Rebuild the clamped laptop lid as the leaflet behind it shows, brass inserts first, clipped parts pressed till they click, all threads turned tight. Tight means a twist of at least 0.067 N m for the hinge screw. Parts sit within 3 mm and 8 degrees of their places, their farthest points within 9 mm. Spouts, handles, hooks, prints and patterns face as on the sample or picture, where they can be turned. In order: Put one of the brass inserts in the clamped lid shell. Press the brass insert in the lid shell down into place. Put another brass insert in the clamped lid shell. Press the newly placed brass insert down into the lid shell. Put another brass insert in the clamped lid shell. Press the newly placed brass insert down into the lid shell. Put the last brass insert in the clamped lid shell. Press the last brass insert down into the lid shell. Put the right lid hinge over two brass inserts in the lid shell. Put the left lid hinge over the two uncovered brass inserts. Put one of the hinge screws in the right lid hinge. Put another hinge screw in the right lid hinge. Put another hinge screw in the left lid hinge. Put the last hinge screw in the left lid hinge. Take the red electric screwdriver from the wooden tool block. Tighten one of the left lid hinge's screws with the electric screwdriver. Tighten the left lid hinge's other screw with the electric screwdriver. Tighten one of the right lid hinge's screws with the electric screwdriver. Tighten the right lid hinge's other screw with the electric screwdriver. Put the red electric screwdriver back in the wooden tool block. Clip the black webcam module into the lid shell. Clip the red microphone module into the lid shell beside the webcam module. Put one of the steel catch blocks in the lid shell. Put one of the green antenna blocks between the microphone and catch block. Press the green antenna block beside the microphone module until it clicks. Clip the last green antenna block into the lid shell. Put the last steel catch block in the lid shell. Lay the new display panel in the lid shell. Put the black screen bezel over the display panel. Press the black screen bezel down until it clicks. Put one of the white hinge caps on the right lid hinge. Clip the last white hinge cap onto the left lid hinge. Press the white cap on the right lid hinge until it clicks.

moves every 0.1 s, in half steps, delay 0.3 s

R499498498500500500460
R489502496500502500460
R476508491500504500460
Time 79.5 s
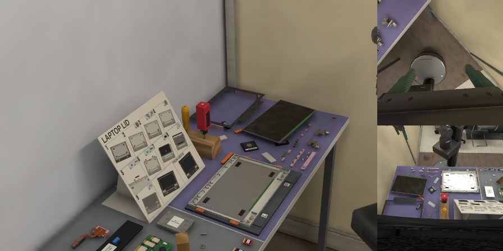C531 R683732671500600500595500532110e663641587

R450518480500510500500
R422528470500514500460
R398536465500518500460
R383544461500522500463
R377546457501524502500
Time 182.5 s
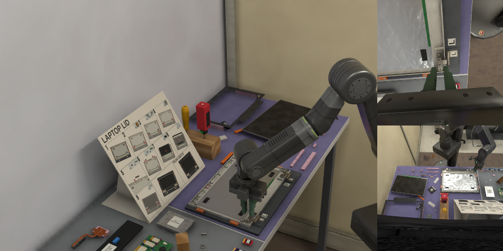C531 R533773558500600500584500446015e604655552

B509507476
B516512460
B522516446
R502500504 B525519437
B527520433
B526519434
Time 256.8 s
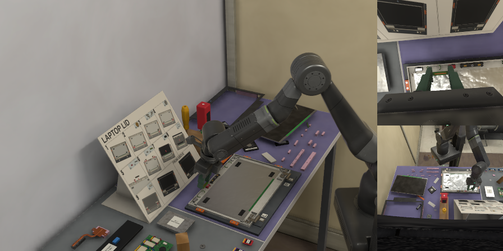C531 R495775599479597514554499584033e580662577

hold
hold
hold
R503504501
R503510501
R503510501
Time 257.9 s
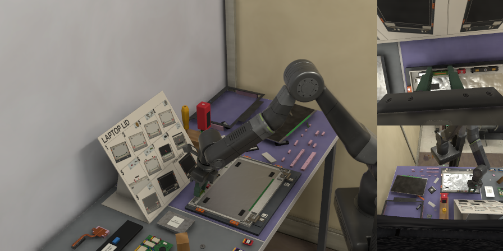C531 R494781598478597514554500584033e577665577

R501498502500500500507
hold
R503500501
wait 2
R503496501
R503490501
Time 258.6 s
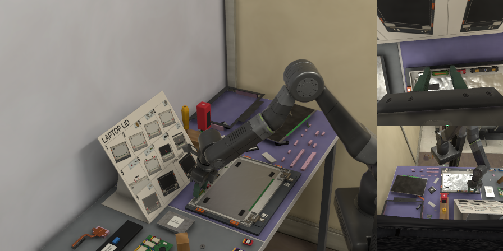C531 R494781598478597514554500584040e577665577

R504490498495500493500
R507496497488500481500
R511502495484500472500
R513500494481500471500
R511500495484500478500
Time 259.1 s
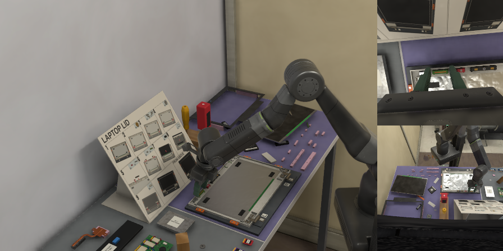C531 R494779597484598510554500584040e576666578

R506498498493500488500
hold
hold
R503498501499500503460
hold
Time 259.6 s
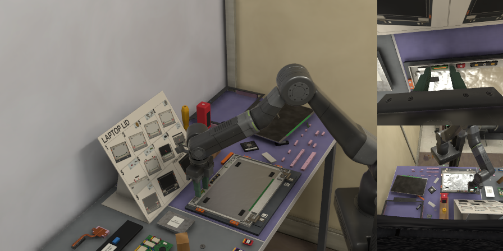C531 R496780596501600500554500584040e572670580

R503498501500500500500
hold
hold
hold
R501500502
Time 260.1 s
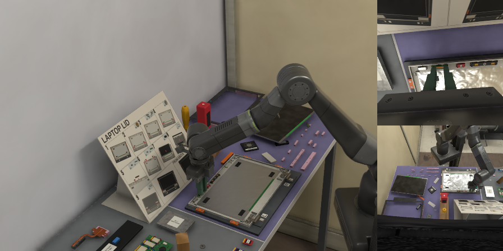C531 R496780596500600500554500584000e572670580

R501504502
R503508501
R503514501
R503516501
R503524501
R503528501
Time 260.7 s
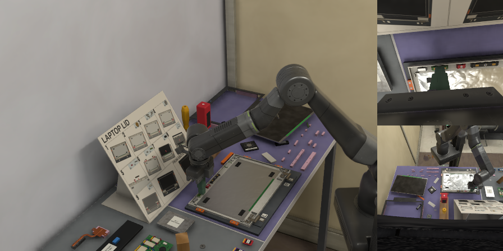C531 R496781596500600500554500584000e571670580

hold
hold
R503512501
R503494501
R507470506500502500500
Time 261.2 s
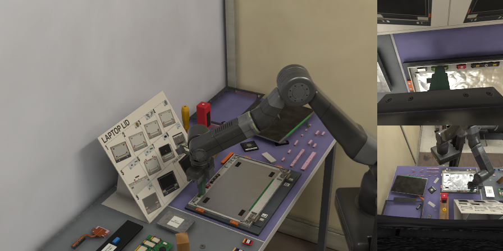C531 R496781596499600500554500584000e571670580

R517450514501504502510
R540458533501510502500
R559480551503514501500
R578494571504520500500
R595498585505524502500
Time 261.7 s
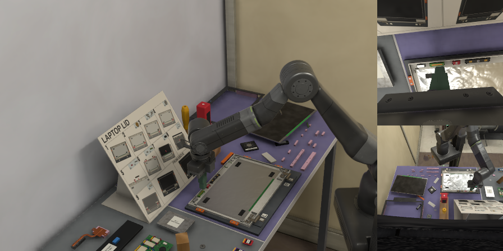C531 R500774600499600501557500582000e577665581

R606498594505526502500
R608496595505526502500
R606498594505526502500
R606498594505526502500
R606498596505528502500
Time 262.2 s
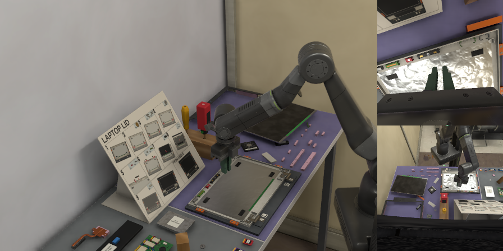C531 R525773622498600505574498568010e591655590

R606498596505528502500
R606498594507526501500
R606498594507526501500
R606498594505526502500
R606498596505528502500
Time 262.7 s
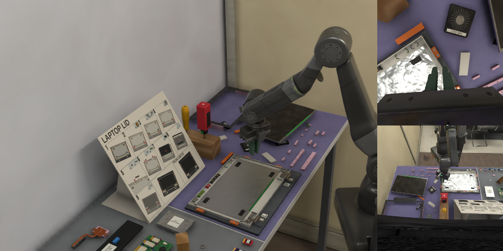C531 R553773648497599510588498547010e605649600

R606498596507528501500
R606498596507526501500
R606498596507526501500
R606498596505526502500
R603498593505526502500
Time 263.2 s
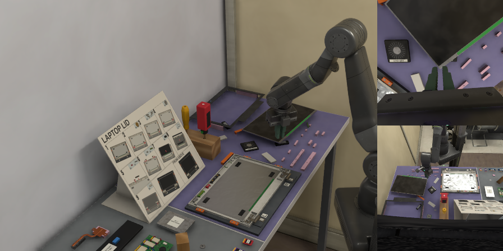C531 R582773673498599515597498523010e616647610

R599498588507526501500
R581498572506520499500
R559500555504514500500
R533510532502508499500
R514518513502504499500
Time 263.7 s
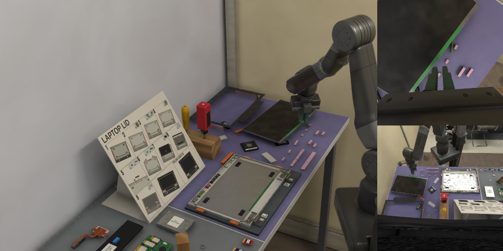C531 R610772697500598520600500500010e625649622

R503512503
R502504499
hold
hold
hold
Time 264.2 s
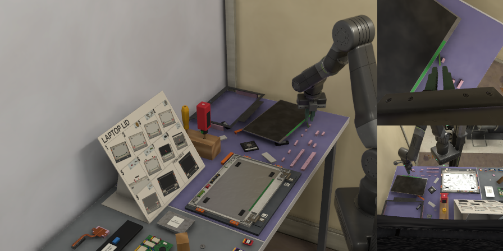C531 R613775701501598521600500497010e625651626

hold
R500498496
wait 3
R500512500
R500526500
R501532497
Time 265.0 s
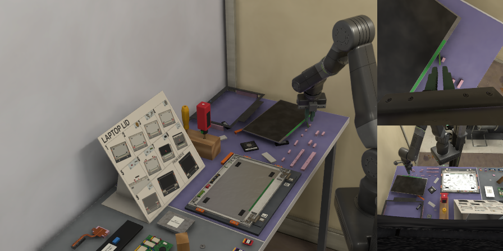C531 R613775700501598521600500497010e625651626

R501530497
R501522497
R502514499
R501510497
R501510497
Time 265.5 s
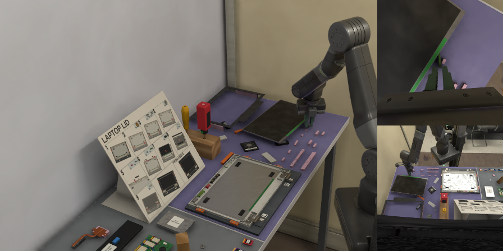C531 R612783700501598521600500497010e623654631

hold
hold
R502498499500500500497
hold
hold
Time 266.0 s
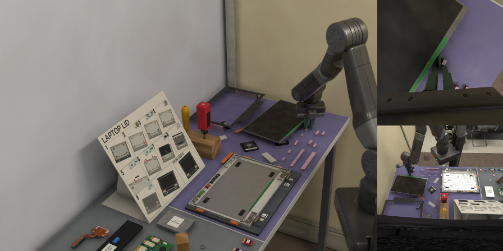C531 R612785700501598521600500497010e622655632

hold
R501498497500500500497
hold
hold
R501494497
R501490497
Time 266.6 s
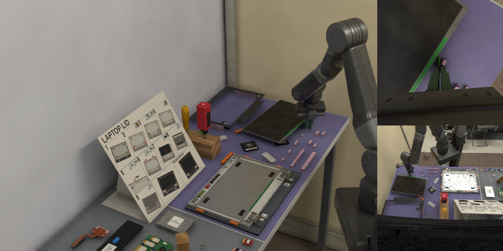C531 R612785700501598520600500497003e622655632

R502486499501500502505
R503488497
R506492493
R506492489
R507490480
R507484475
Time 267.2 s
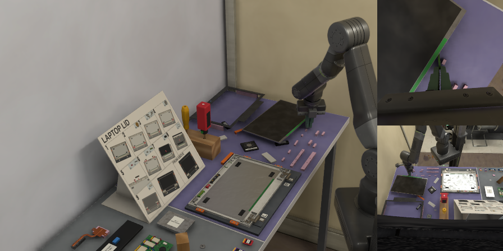C531 R613782700500598521600500497003e623654630

R506474482
R501466491
R490466487500504500500
R476470475499506498500
R452480453500510500500
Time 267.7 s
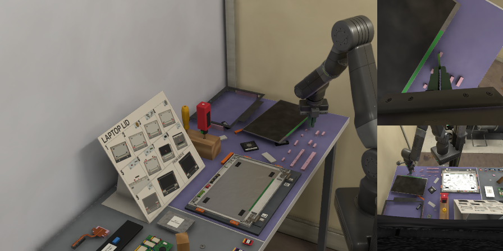C531 R614778696500598521600500497003e626650624

R430492434500514500500
R414498417500516500500
R406500408500518500500
R402500403499520503500
R400500404499520503500
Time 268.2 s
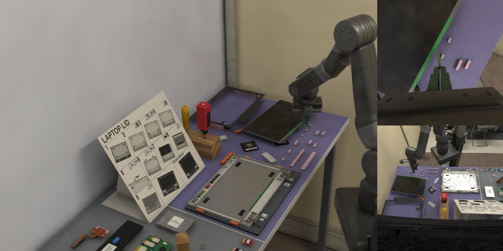C531 R602773685503598521599499488003e621647614

R400500404498518501500
R400500404498518501500
R400500404499520503500
R400500404499520503500
R400500404498520501500
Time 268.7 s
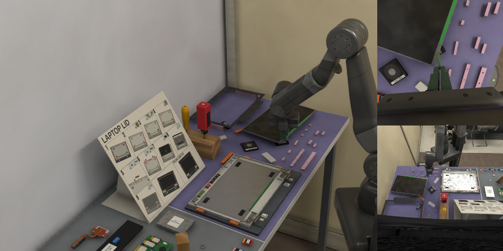C531 R574773659507598520596499470003e611647602

R403500405498520501500
R408500411498518501500
R416502421498516501500
R436510438498514501500
R459518459
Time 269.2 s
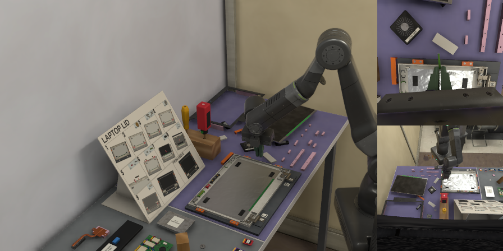C531 R548773633510598519588500453003e598651591

R479526481499504503500
R493530494
R500520500
R503506501500500500500
hold
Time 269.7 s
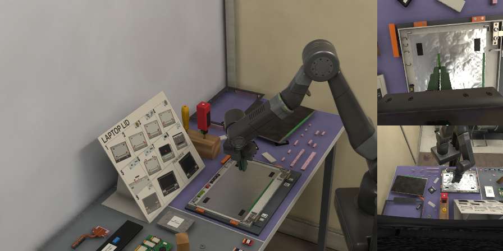C531 R535778621511598517584500446003e589656587

hold
hold
hold
R503500501
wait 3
R501506502
R501510502
R503510501
R503506501500500500527
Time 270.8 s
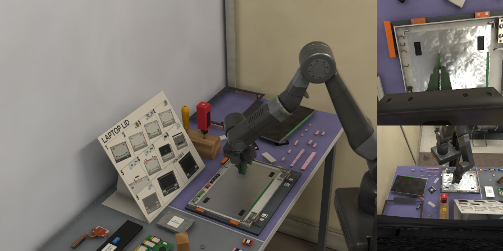C531 R535780621511598517584500446003e588657588

hold
hold
hold
hold
R508498503493500505500
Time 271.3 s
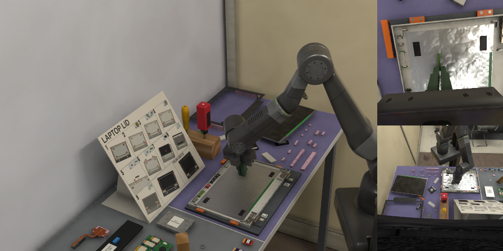C531 R535782622511598517584500446024e587657588

R517498508486500508500
R520496511484500509500
R517496510485500511500
R517498508485500511500
R517496508484500509500
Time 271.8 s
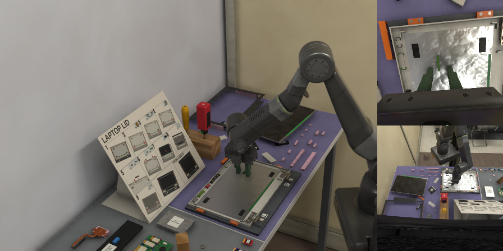C531 R537781623508599511584500446030e590655591

hold
R503498503497500503500
hold
hold
R504498498
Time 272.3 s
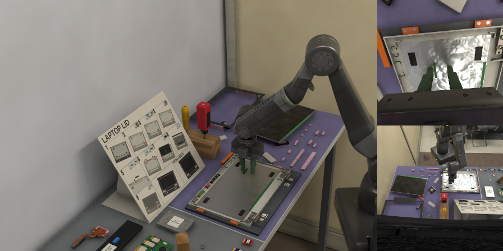C531 R540781625500600500584500446030e594654594

R506498498
R506498498
R506498498
R506498498
R506498498
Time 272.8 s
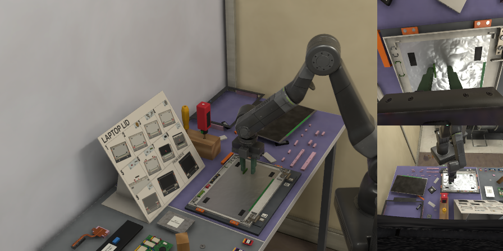C531 R540781624500600500584500446030e594653594

R506498498
R506498498
hold
hold
R502500499
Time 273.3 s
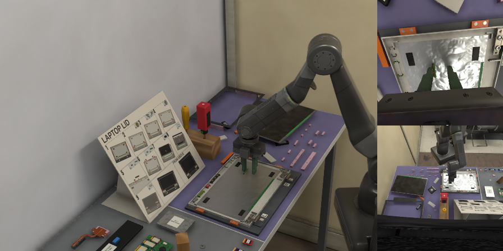C531 R541781624500600500584500446030e595653593

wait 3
R502486499500494500500
R502476499500484500500
R501474502500464500500
R499478503500446500515
R499484503500438500500
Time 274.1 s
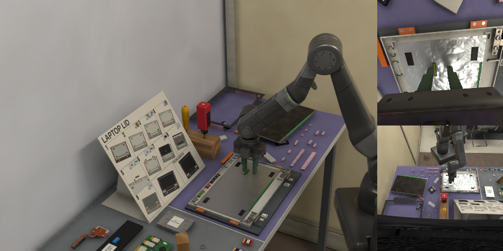C531 R541779623500600500586500448030e597652593

R498490501500436500500
R498492501500436500500
R500494500500436500500
R501496502500436500500
R499498503500434500500
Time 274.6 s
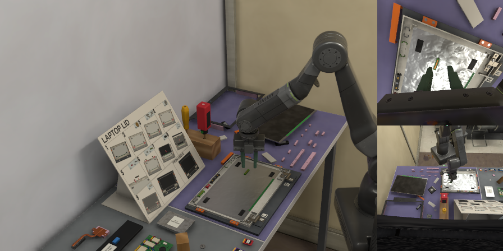C531 R541775624500600500600500498045e599651592

R499500503500434500500
R501500502500436500500
R500504500500436500500
R498510501500440500500
R498516501500456500500
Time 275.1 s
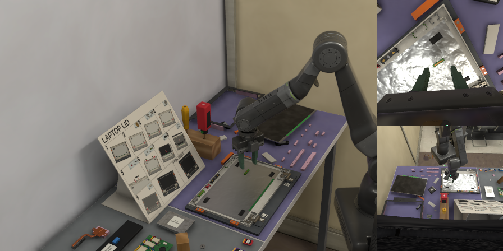C531 R540774624500600500580500560045e599651593

R503518501500476500500
R504512500500490500500
hold
hold
R500510500
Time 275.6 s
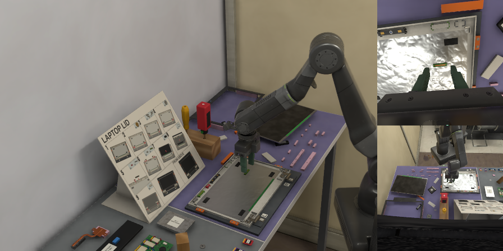C531 R540778624500600500555500584045e596652593

R500518500
R503518501
R503512501
hold
R502502499
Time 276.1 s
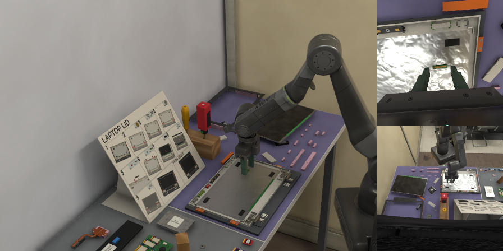C531 R540781624500600500555500584045e594654594

R502500499500498500495
hold
hold
hold
R503500501500500500495
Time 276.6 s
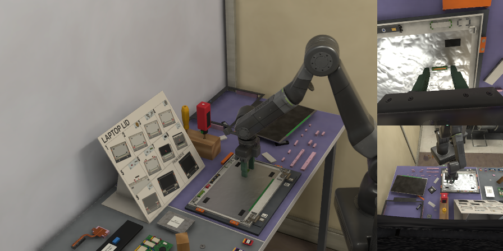C531 R540782625500600500554500584045e593654594

hold
R500498500500500500495
R500498500
hold
hold
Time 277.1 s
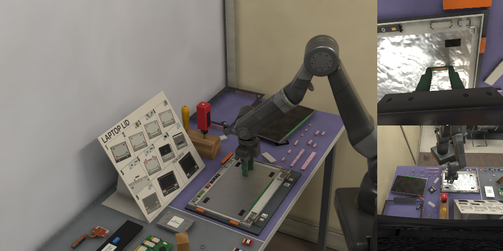C531 R540782625501600500554500584033e593654594

R502482499501500502495
R501466502
R492460508
R478464520
R454478539
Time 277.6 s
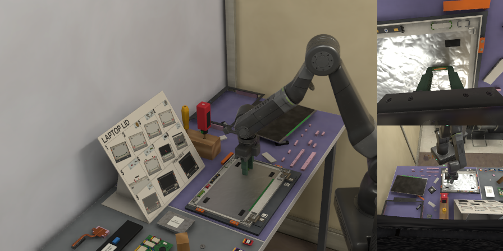C531 R540778625500600500554500584033e596652593

R436492554
R438506553
R453514542500502500500
R473522523
R491528508
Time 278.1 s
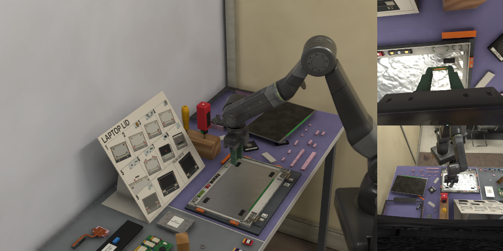C531 R526775636500600500554500584033e589657598

R499518503
hold
hold
R502500499
hold
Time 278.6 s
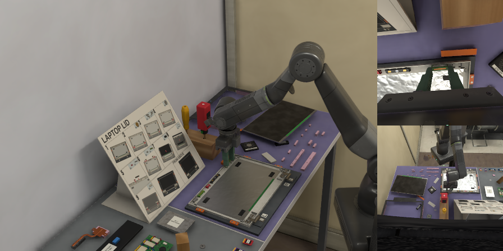C531 R523779638500600500555500584033e584661601

hold
R504504498500500500490
R504510498
R504514498
R504518498
R502520499
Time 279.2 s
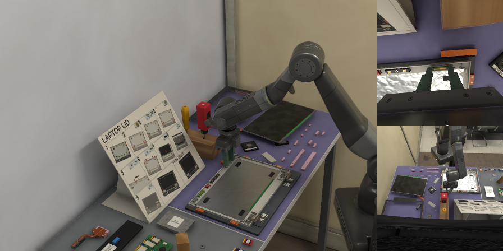C531 R523780638500600500555500584033e584662601

R502524499
R502526499
hold
hold
R503534501
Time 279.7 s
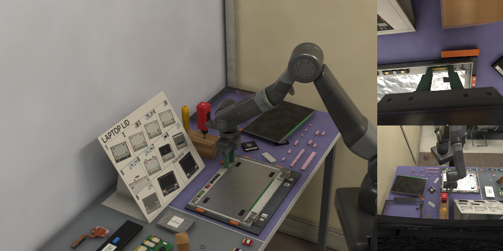C531 R523782638500600500555500584033e583663601

R503540501
hold
hold
R502522499
R502506499499500498510
R502502499499500498507
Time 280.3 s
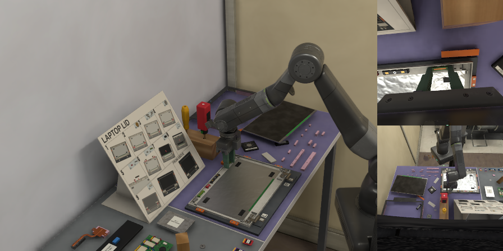C531 R523782638499600500555500584033e583663601

R502502499500500500500
hold
R502498499
R502490499
R503484501
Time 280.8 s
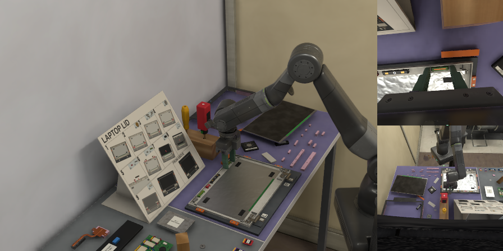C531 R523782638500600500555500584040e583663601

R503488501
hold
R500500500
R500500500500500500460
R502500499
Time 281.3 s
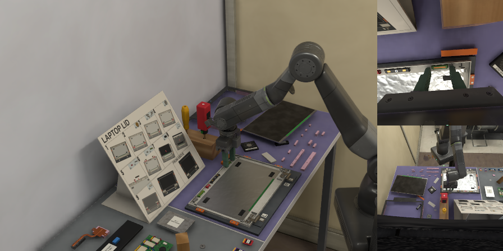C531 R523780638500600500555500584040e584662601

hold
hold
hold
hold
hold
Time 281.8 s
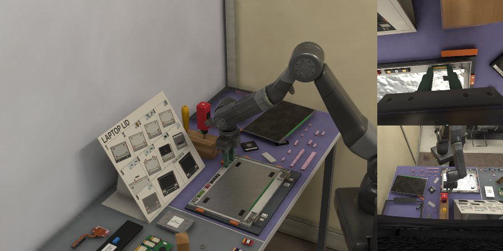C531 R523780638500600500555500584000e584662601

hold
R503500501
R503504501
R502508499
R502510499
R502512499
R502516499
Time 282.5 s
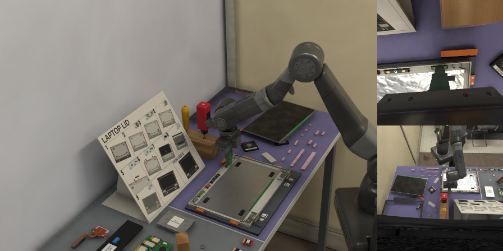C531 R523781638500600500555500584000e584662601

R502522499
R502528499
R502532499
hold
hold
